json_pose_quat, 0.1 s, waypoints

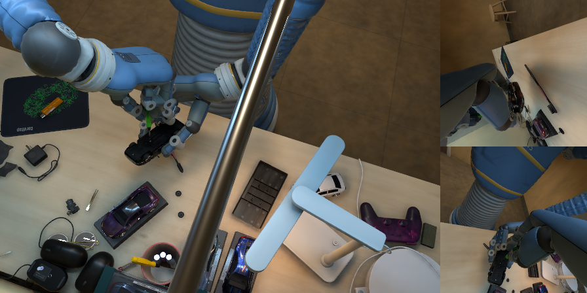R 600 -29 225, 12 10 -99, -87 50 -6, 0, tips 27 63 197, 42 86 199, 11 89 199, -19 69 90. L 606 -6 99, 88 -25 -40, 34 92 17, 32, tips 26 -37 198, 27 -117 199, 11 -72 101, -19 -69 90. Camera 1005 231 993, -44 -8 -90, -31 95 6
{"right": {"position": [0.600, -0.029, 0.225], "rotation": [0.077, -0.501, 0.862, 0.012], "gripper": 0.000, "thumb": [0.027, 0.063, 0.197], "index": [0.042, 0.086, 0.199], "middle": [0.011, 0.089, 0.199], "ring": [-0.019, 0.069, 0.090]}, "left": {"position": [0.606, -0.006, 0.099], "rotation": [0.547, 0.193, 0.814, -0.025], "gripper": 0.032, "thumb": [0.026, -0.037, 0.198], "index": [0.027, -0.117, 0.199], "middle": [0.011, -0.072, 0.101], "ring": [-0.019, -0.069, 0.090]}}

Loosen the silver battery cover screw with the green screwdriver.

{"right": {"position": [0.600, -0.028, 0.223], "rotation": [0.069, -0.656, 0.751, -0.026], "thumb": [0.028, 0.073, 0.194], "index": [0.041, 0.081, 0.197], "middle": [0.010, 0.084, 0.197]}, "left": {"position": [0.605, -0.006, 0.100], "rotation": [0.546, 0.193, 0.815, -0.032], "gripper": 0.017, "thumb": [0.027, -0.064, 0.192], "index": [0.030, -0.089, 0.193], "middle": [0.011, -0.073, 0.101], "ring": [-0.019, -0.068, 0.090]}}
